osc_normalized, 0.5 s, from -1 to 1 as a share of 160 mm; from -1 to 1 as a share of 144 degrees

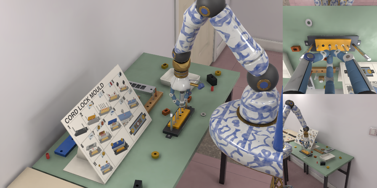R 401 -45 93, 1 0 -100, 49 87 1, 2, tips 0 -9 146, 7 4 147, -9 5 147. Base. Camera -198 1341 1209, 41 -71 -57, -88 -46 -5

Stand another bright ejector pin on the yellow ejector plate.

[-0.008, 0.000, -0.025, 0.000, 0.000, 0.000, 1.00, 0.000, 0.000, 0.000, 0.000, 0.000, 0.000, 0.000, 0.000, 0.000, 0.000, 0.000, 0.000]
